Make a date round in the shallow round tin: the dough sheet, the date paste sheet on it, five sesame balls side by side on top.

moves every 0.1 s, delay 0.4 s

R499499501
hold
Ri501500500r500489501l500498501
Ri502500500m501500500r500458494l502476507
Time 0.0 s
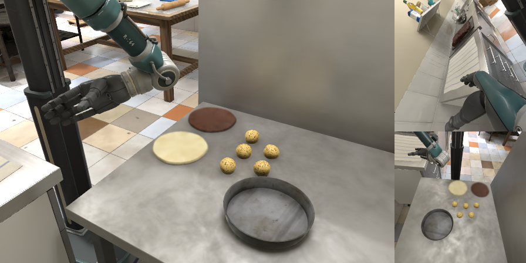C532 R430582396451507413418531549096t515488623i521606624m504606625r487607622l472604602e437511394

R500500502i502500500m502500500r502437467l506446496
Rr503451448l507440468
Rl505463455
Rl501490466
hold
Rr500500498l500502495
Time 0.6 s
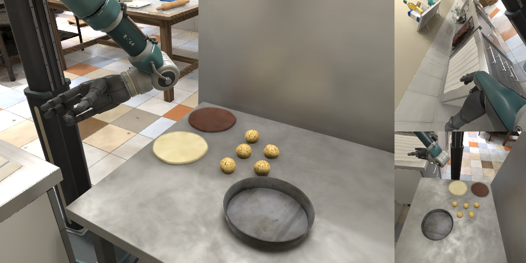C532 R430582396451507413418531549096t515488623i523605624m506606625r489542589l477548596e437511394

R499500502499500499500r500501496l501501497
R502502503499499497500r500501496
R506507504498498492500r500500498l500500499
R510512507496496486500r500500499e499504500
R515517510495496481500e498507500
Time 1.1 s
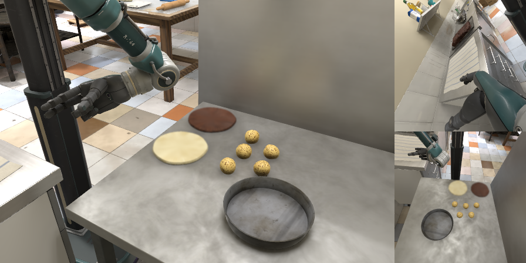C532 R430583396451507413418532548096t515488623i523606624m506606625r490540569l479539561e437511394

R521522514495496475500e497509500
R528525518495496469500e499511502
R535527524496497464500e499511502
R542527531498500459500e498513502
R547527539502504454500e495518502
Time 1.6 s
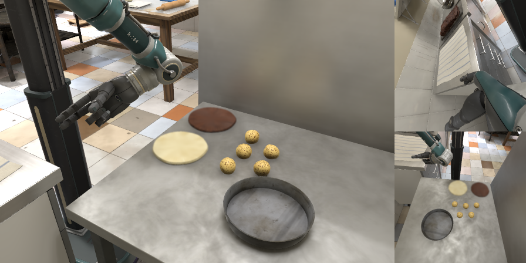C532 R436589399458512410426552542096t515488623i523606624m506606625r490540566l479539560e437513395

R548523547506509452500e491522501
R544518554510515453500e487527501
R536513557514521457500e483531502
R527508556517526462500e477534502
R519503551519529467500e472535502
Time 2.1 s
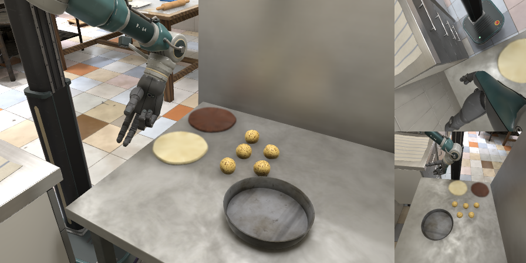C532 R458605414473534410481590540096t515488623i523606624m506606625r490540566l479539560e437520396

R513499543519532472500e469535503
R510495534519533476500e466532503
R509492525519533478500e465528503
R509489517518533480500e465524503
R510486509517532482500e467521504
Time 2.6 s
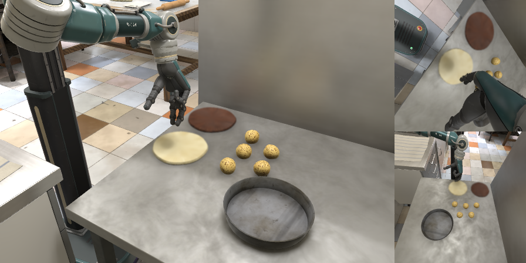C532 R475611445474577441566559547096t515488623i523606624m506606625r490540566l479539560e425540398

R509485503516529483500e468517504
R508485498514526485500e471513503
R506486495512523487500e474510503
R505488493509520489500e478508503
R503490494507516492500e482506503
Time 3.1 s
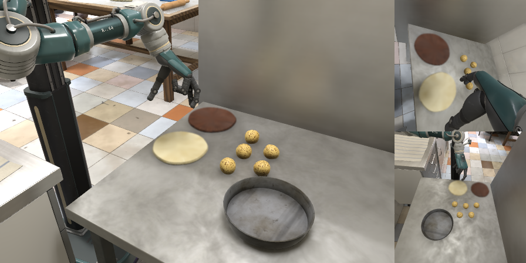C532 R481606454481596480597522512096t515488623i523606624m506606625r490540566l479539560e411551400

R502492495505511494500e487504502
R501494497503507495500
R500497499
hold
R500500502500500500500
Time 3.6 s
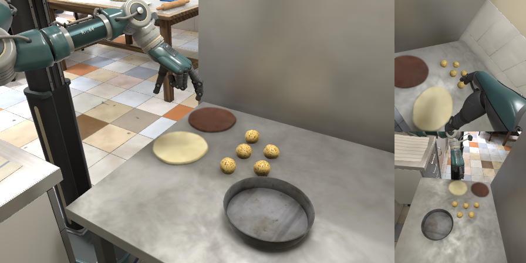C532 R484600452498600503597503478096t515488623i523606624m506606625r490540566l479539560e398557402

hold
hold
hold
hold
R498499502
hold
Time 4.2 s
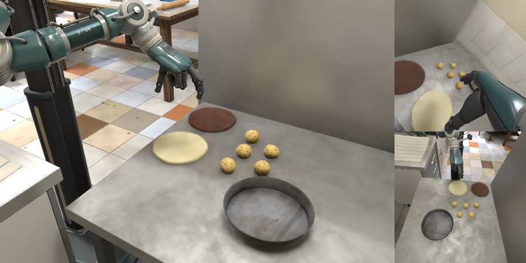C532 R485599451502600505596500473096t515488623i523606624m506606625r490540566l479539560e396557403

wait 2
R499502502
R499507502e499507499
R499515502e500515499
R500522501e499521499
R500526501e498522501
R500524501e498521500
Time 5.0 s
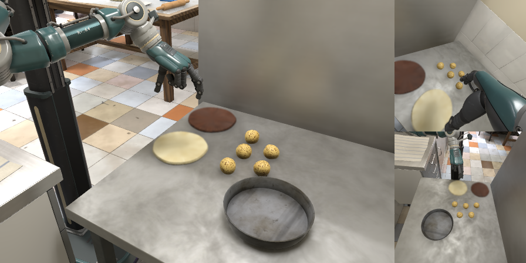C532 R484600451502600505596500473096t515488623i523606624m506606625r490540566l479539560e395559403

R499522501e499520499
R499521501e499521499
R500520501e500521499
R500520502e500521499
R500519502e500521499
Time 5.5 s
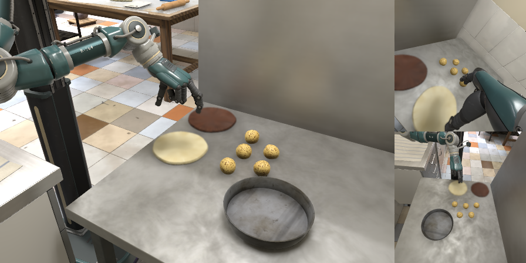C532 R485611451501600505596500473096t515488623i523606624m506606625r490540566l479539560e395568403

R499515501e501520498
R499507501
hold
hold
hold
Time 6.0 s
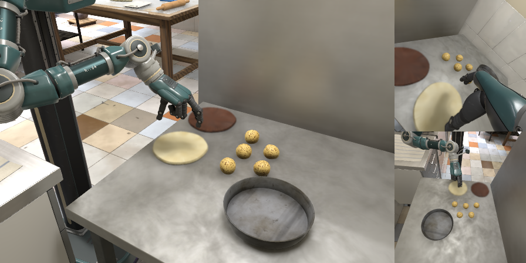C532 R485623451502600505596500473096t515488623i523606624m506606625r490540566l479539560e396582403

hold
R499510504t500502500i500495501m500498500
R498520507t500507501i500490501m500493500
R497525508t500512501i500486501m500488500
R497526507t500514501i500488500m500488500
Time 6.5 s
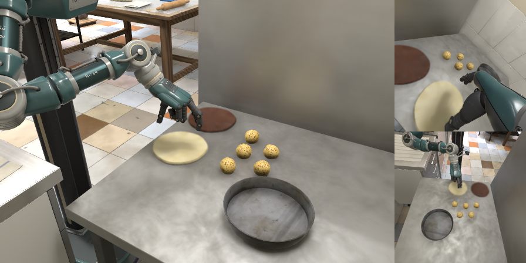C532 R484624451502600505596500473096t515488623i523606624m506606625r490540566l479539560e396582403

R498526505t500512500i500489500m500488500
R499525503t500512500i501490500m500488500
R500521501t500506500i501496500m500489500
R499518501t500505500i500496500m500495500
R499514501t500503500
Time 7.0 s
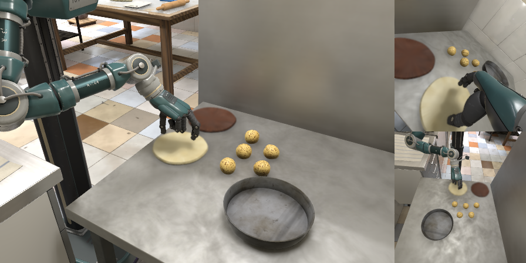C532 R484636454501600505596500473070t515504624i523587626m506591625r490540566l479539560e393587407

R499511502t501514499i499492499m500495499r500500498l500500498
R498510501t502524496i499488498m500490498r500500497l501500497
R498508501t502524495i499487498m500489498r500500497
Rt501514498m500493500r500500497l501501497
Rt500504500i500495500r500500497
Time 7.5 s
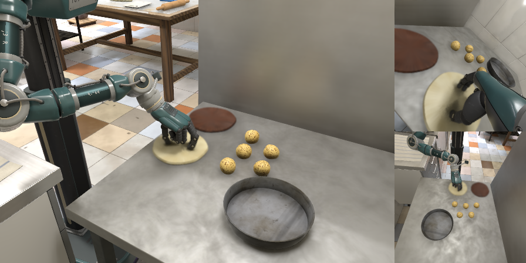C532 R484643454503600505596499473051t515513624i523579625m506580624r490540566l479539559e392589409

Rt499499501m500498501r500500497l500500498
Rt499498501i501498501m500499501r500500497l500500498
Rt500501500i500496500m500497500r500501498
Rt501515496i499490498m500491498l500501499
Rt503530488i498483495m500484495r499502499
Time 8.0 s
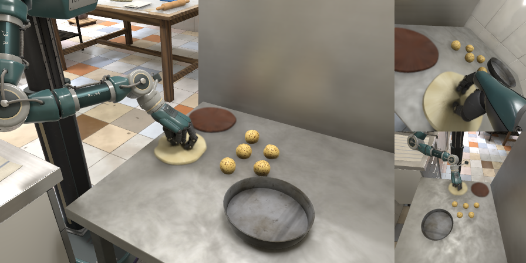C532 R484644454503600505596499473026t516529623i523570624m506571623r490540561l479540555e392589409

Rt504534485i498481494m499482494r499501499l500501499
R498505501t503527487i498484495m499486495r500501498l500501498
Rt502521490i499485496m500489497r500501498
Rt502522489i498483495m500488496
Rt503523487i498482493m500487495
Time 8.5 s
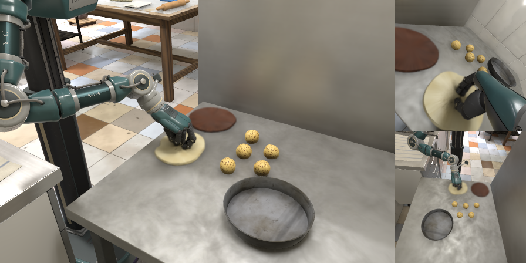C532 R484645454502600505596499473003t517543619i522560623m506561621r490541559l479541553e392589409

Rt502526486i497480492m499485494r500501499
hold
Ri498479492m499485493
Rt503527484i498478491m499484492
Rt503528484
Rt501529483i493479491
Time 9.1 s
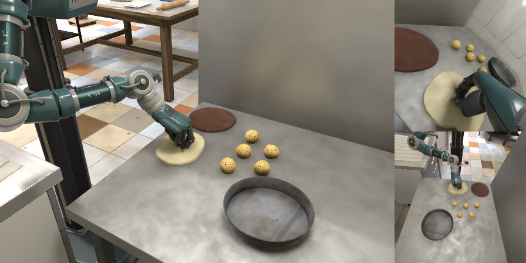C532 R484644454503600505596499473000t517544620i521560624m506557623r490543556l478542551e392589409

Rm498483491
Rt502530483
Ri494478491
Rm495483492
Rt501531482i494477490
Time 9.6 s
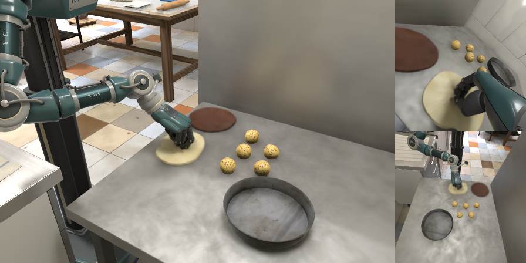C532 R484644454503600505596499473000t519544620i526558625m506557623r490543556l478542551e392589409

Rt501532482m495483491
Rt502533481i494477489m496482490
hold
Ri495476489
hold
R497502501
R497496501
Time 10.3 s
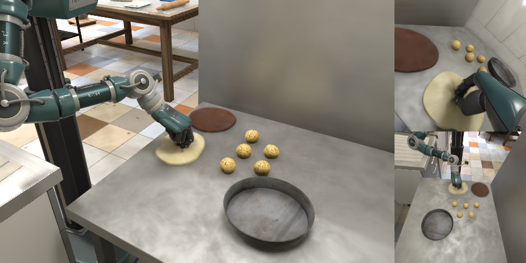C532 R484644454503600505596499473000t519543621i525558626m508556624r490543556l478542551e392589409

R498484501m497481490e503494493
R499470502e506491490
R499456501t502534480i494476489
R499446501m498481489
R502442498
R506445494i495474488m498481488
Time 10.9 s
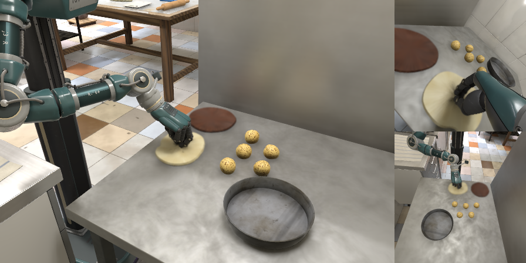C532 R484640454502600505596500473000t519543622i525558626m507555625r490543556l478542551e393587407

R513450484500501500500t503535479e518481485
R523456472500501499500m498481488
R534462458499501498500
R543467445499502498500
R551471435499503497500m498480488
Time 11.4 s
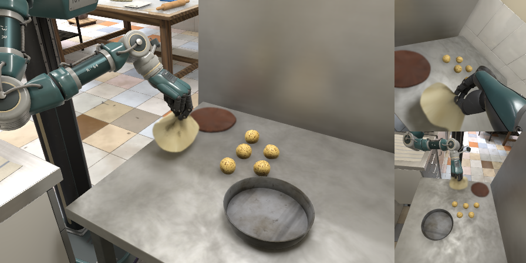C532 R485615453502600505596500473000t518543622i523558626m506555625r490543556l478542551e398582403

R557476427499503497500
R557483426499502496500
R555491430499502496500
R547502441499503496500
R538513453
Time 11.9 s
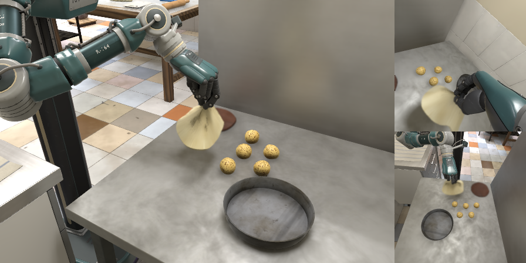C532 R507595424505600504595496470000t519543622i524557627m506555625r490543556l478542551e410569395

R526526466498502498500
R516537478498501498500e511505509
R508547489e506511510
R503554498e503516513
R500558502e503518515
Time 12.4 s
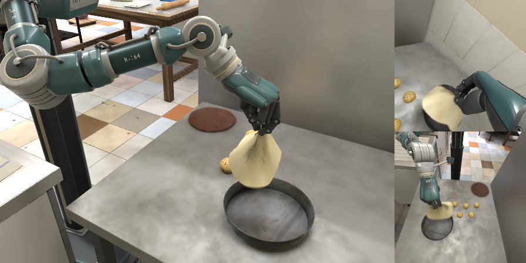C532 R533596391510599503594492466000t518543622i524557627m506554625r490543556l478542551e424565398

R499556503e504517516
R498549503e506514515
R498539503e507510513
R499530502e507507511
R499521501
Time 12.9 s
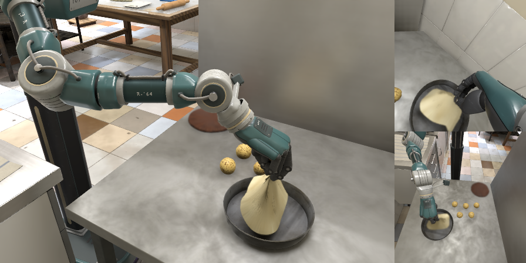C532 R537623386511599502594491466000t518543622i524557627m506554625r490543556l478542551e426572404

R499513502
hold
hold
hold
hold
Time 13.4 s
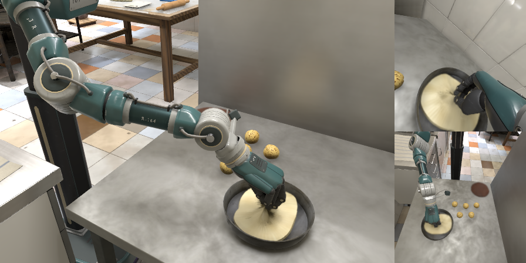C532 R536640386511599502593490466000t518543623i524557627m506554625r490543556l478542551e429575409

R499498501t503535479i494475488m499481488
R499496501t500522489i497486494m500492494r500499502l500499501
R499488501t497492500i499508499m501512499r500499504l501497503
R499478503t496471502i500520499m500521500r500498508l501498507
R498466509t497466502i499525499m500527501r500499505
R495460518500499500500t499476501l500500504
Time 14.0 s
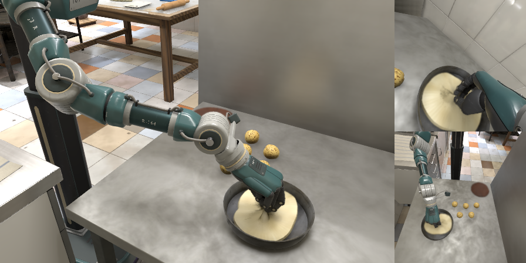C532 R536640386511599502593490466000t519542623i525557627m506554625r490543556l478541551e429575409

R492469532500497501500t500491500i500507500m500508500r500500502
R489484544500495501500i500501500l500500501
R487496551500494501500r500500502l500500501
R487500552500494502500t500501500r500499501e492508503
R488502553500494502500r500499501e496507504
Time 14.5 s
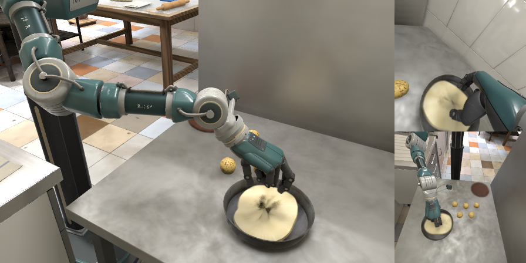C532 R535625393511599502594490467056t515511624i524583625m506583625r490541564l479539559e424574404

R488502552501493502500
R487502553501493502500
R487502552500493502500
R488502552500492502500
R488502552501492502500
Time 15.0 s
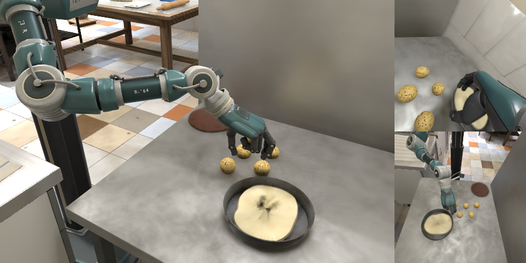C532 R528624420508600503597493478056t515511624i524582625m506583625r490540566l479539560e419579406

R487502552500492502500
R487502552500492501500
R487502552500492502500
R488502552501493502500
R488502552501493501500
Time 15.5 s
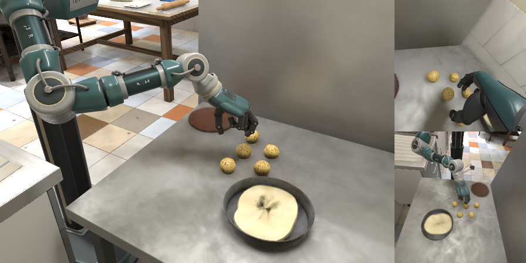C532 R523625445505600504599495490056t515511624i524582625m506583625r490540566l479539560e420583411

R487502552500493501500e509507519
R488502551500494502500e511506520
R489502548500495502500e511507522
R490502542500496501500e508507520
R491501535500497500500
